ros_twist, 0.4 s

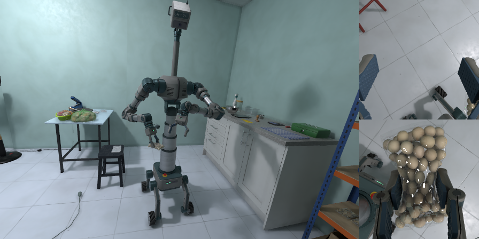R 296 -217 108, 46 27 -85, 49 -87 -1, 41. L 483 -135 257, 50 -46 -73, -68 -74 0, 96. Base. Camera 1305 -484 584, -89 39 -25, 38 92 9

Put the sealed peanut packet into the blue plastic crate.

right_twist: {linear: {x: 0.000, y: 0.001, z: 0.000}, angular: {x: 0.00, y: 0.00, z: 0.00}}
right_gripper: {position: 0.041}
left_twist: {linear: {x: 0.000, y: 0.001, z: 0.000}, angular: {x: 0.00, y: 0.00, z: 0.00}}
left_gripper: {position: 0.096}
cmd_vel: {linear: {x: 0.267, y: 0.078}, angular: {z: 0.538}}
